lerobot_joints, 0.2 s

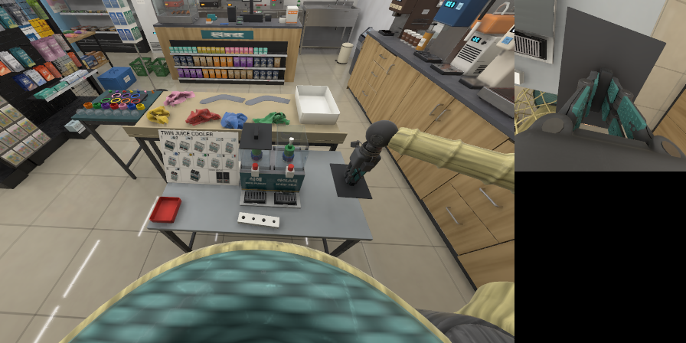R joints 95 75 77 122 -93 -82 50, 590 -393 229, 0 0 -100, -6 -100 0, 17. Torso joints 690. Base. Head 1 50. Camera 127 1 814, 64 2 -77, 3 -100 0
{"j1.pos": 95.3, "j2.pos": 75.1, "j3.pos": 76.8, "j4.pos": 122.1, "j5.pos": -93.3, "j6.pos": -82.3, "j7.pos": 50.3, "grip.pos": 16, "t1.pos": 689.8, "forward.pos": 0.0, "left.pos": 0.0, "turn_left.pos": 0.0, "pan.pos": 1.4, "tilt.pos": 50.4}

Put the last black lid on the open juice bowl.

{"j1.pos": 98.0, "j2.pos": 71.8, "j3.pos": 79.4, "j4.pos": 120.8, "j5.pos": -89.5, "j6.pos": -85.9, "j7.pos": 52.0, "grip.pos": 6, "t1.pos": 687.3, "forward.pos": 0.0, "left.pos": 0.0, "turn_left.pos": 0.0, "pan.pos": 1.4, "tilt.pos": 50.4}
